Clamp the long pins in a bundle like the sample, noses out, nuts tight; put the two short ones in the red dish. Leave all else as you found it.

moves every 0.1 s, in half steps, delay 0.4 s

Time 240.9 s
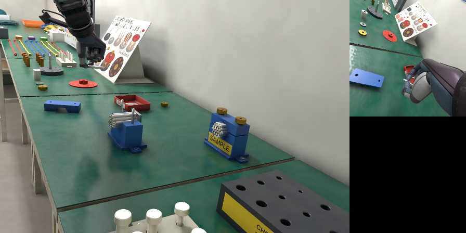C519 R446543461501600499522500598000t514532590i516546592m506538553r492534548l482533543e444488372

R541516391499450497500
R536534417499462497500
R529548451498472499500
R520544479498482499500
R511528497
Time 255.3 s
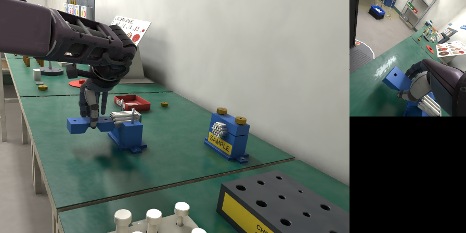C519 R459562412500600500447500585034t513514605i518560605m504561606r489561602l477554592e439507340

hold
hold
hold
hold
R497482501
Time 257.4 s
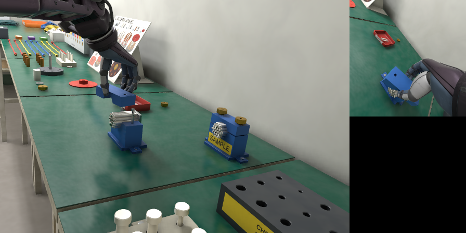C519 R473545421499600500571500570034t513514605i518560605m504560606r489561602l477554592e437498338

R503502503500504500500
hold
hold
R497498501
hold
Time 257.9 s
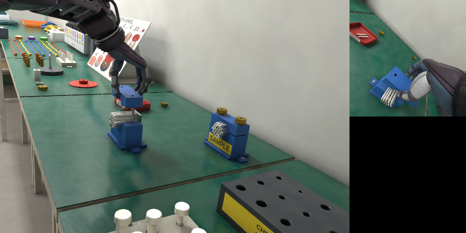C519 R478545424500600500586500551034t513514605i518560605m502560606r490561602l477554592e440495346

hold
R498498499
R500500500500494500500
R500504500500492500500
R500508500
R497510501
R497510501
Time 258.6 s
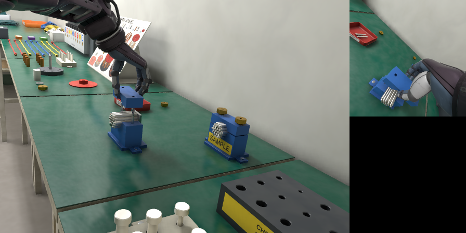C519 R478546424500600500586500551034t513514605i518560605m502560606r490561602l477554592e440495347

R497510501
R498510499
R498510499
R497508501
R497510501
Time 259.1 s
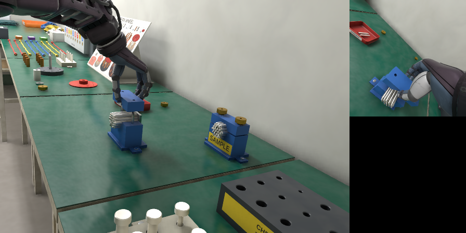C519 R479548424500600500584500554034t513514605i518560605m502560606r490561602l477554592e440496346

R497510501
R497510501
R497508501
R496510501
R496510499
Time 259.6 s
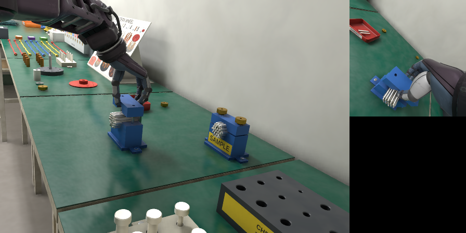C519 R479551424500600500584500554034t513514605i518560605m502560606r490561602l477554592e441497346

R498510499
R498510499t500528492i499483496m501489496
R497508501
hold
hold
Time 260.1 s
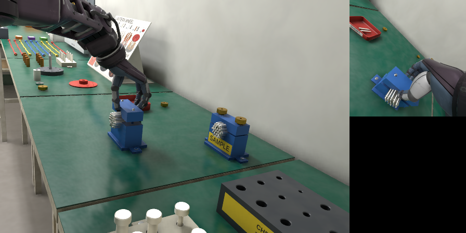C519 R479554424500600500584500554034t513514605i518560605m502560606r490561602l477554592e441498347

Rt501522495i500487497m501492497
Rt500508499i500496499m500497499r500499500
Rt500499500i500501500m500501500r500501500l500501500
Rt500497500i500503500m500503500r500504500l500504500
Rt500495500i500505500m500505500r500506500l500506500
Rt500491499i500512499m500513499r500510500l500518500
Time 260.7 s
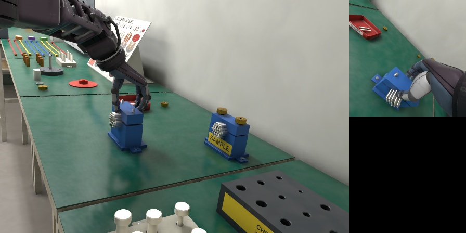C519 R479556424500600500584500554035t512513605i517560606m503560606r490561602l477554592e441499347

Rt500495499i500513499m500513499
Rt500499500i500508500m501511500
Ri500501500m501501500
R497490501i500498500m500497500l500501500
R497480501t500501500i500497500
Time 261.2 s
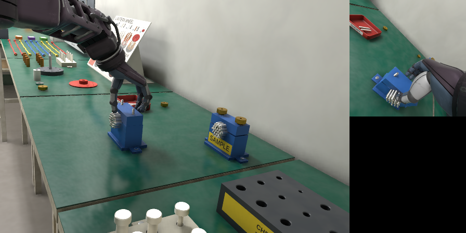C519 R479556424500600500584500554051t513506604i517569605m503569605r490569602l476567592e441499347

R497466501m500498500
R498460499
R498464499
R497474501
hold
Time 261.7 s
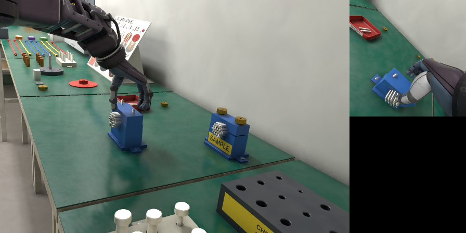C519 R479554424500600500584500554053t512506605i517572605m503572605r490572602l476574592e441499347

R499494502
hold
hold
hold
hold
